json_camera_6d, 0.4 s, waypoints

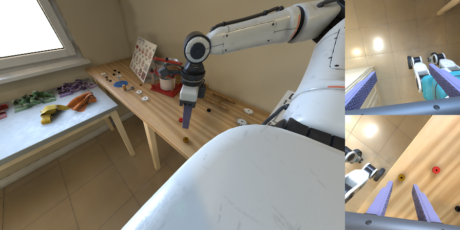R 58 21 464, 0 73 68, 25 -66 71, 48. L -323 217 3, 0 73 68, 70 -49 52, 128. Base. Head -46 43. Camera 469, 0 -73 -68
{"right": {"position": [0.058, 0.021, 0.464], "rotation": [-0.969, -0.170, 0.179, 0.247, -0.658, 0.712], "gripper": 0.048}, "left": {"position": [-0.323, 0.217, 0.003], "rotation": [-0.716, -0.477, 0.509, 0.698, -0.488, 0.524], "gripper": 0.128}, "base": [0.000, 0.000, 0.000], "head": [-0.798, 0.750]}

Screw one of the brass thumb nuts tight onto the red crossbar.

{"right": {"position": [0.062, 0.114, 0.545], "rotation": [-0.964, -0.179, 0.195, 0.265, -0.653, 0.709], "gripper": 0.048}, "left": {"position": [-0.323, 0.217, 0.003], "rotation": [-0.716, -0.475, 0.511, 0.698, -0.488, 0.524], "gripper": 0.128}, "base": [-0.001, 0.000, 0.000], "head": [-0.797, 0.750]}
